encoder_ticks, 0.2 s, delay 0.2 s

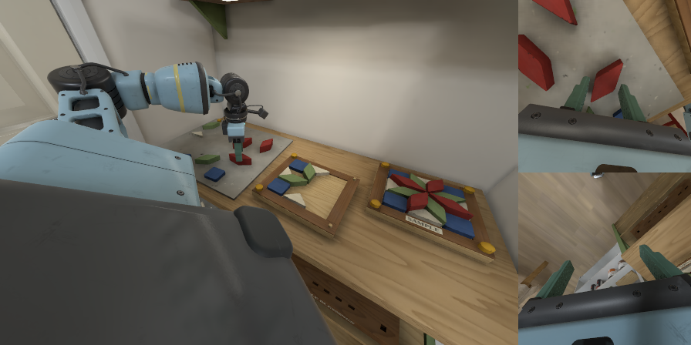R joints 158 35 -86 108 -56 102 -102, 412 -132 1062, 0 0 -100, 0 100 0, 110. L joints 92 113 -59 112 -79 85 -18, 311 590 869, 0 1 -100, -34 -94 -1, 49. Torso joints 290. Base. Head 68 39. Camera 181 80 1202, 29 72 -63, 93 -37 0
3845,2442,1068,3272,1410,3212,885,110,3089,3332,1374,3319,1149,3018,1842,49,290,0,0,2048,2824,2490

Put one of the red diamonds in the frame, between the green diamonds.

3845,2442,1068,3272,1410,3212,885,110,3087,3333,1360,3322,1145,2999,1837,49,290,0,0,2048,2822,2490
